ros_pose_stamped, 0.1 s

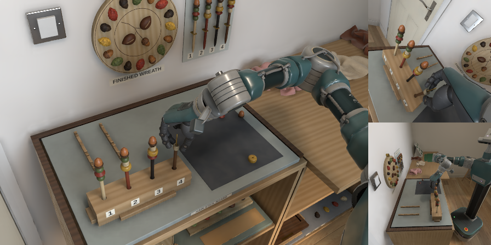R 513 -115 158, 0 0 -100, 100 1 0, 18, tips 15 30 124, 24 64 126, 7 62 125, -10 42 57, -22 41 53. Base. Camera 224 427 785, 33 -66 -67, -87 -49 5
pose: {position: {x: 0.5131, y: -0.1151, z: 0.1577}, orientation: {x: -0.704, y: -0.710, z: -0.001, w: 0.001}}
gripper: {position: 0.0185}
thumb: {thumb_x: 0.0146, thumb_y: 0.0298, thumb_z: 0.1242}
index: {index_x: 0.0242, index_y: 0.0644, index_z: 0.1259}
middle: {middle_x: 0.0065, middle_y: 0.0622, middle_z: 0.1246}
ring: {ring_x: -0.0098, ring_y: 0.0421, ring_z: 0.0572}
little: {little_x: -0.0220, little_y: 0.0415, little_z: 0.0526}
base: {forward: 0.0000, left: 0.0000, turn_left: 0.000}

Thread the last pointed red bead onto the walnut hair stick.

pose: {position: {x: 0.5133, y: -0.1159, z: 0.1701}, orientation: {x: -0.704, y: -0.710, z: -0.001, w: 0.001}}
gripper: {position: 0.0191}
thumb: {thumb_x: 0.0147, thumb_y: 0.0294, thumb_z: 0.1242}
index: {index_x: 0.0242, index_y: 0.0643, index_z: 0.1249}
middle: {middle_x: 0.0065, middle_y: 0.0630, middle_z: 0.1246}
ring: {ring_x: -0.0098, ring_y: 0.0400, ring_z: 0.0614}
little: {little_x: -0.0214, little_y: 0.0398, little_z: 0.0567}
base: {forward: 0.0000, left: -0.0002, turn_left: 0.000}
